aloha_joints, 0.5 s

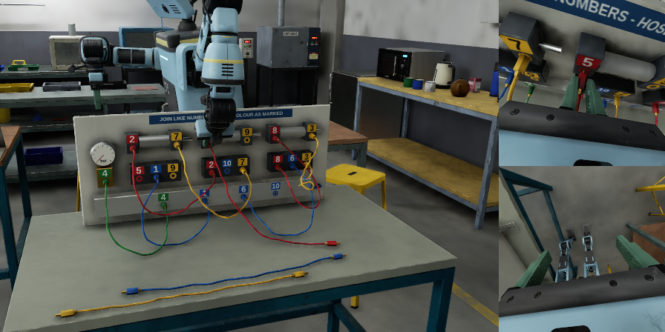R joints 97 35 -79 121 -85 100 -94, 346 -119 326, 0 0 -100, 0 -100 0, 110. L joints 6 139 -84 136 1 53 5, 30 379 273, -1 -76 -64, -100 1 1, 14. Torso joints 517. Base. Camera 394 1833 671, -31 -90 -30, -95 32 1
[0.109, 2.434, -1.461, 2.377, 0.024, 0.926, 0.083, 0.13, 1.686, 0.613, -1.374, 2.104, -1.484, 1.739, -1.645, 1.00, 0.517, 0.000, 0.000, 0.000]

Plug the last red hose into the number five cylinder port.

[0.110, 2.417, -1.455, 2.458, 0.030, 0.887, 0.087, 0.00, 1.686, 0.612, -1.374, 2.103, -1.484, 1.740, -1.645, 1.00, 0.517, 0.000, 0.001, 0.000]
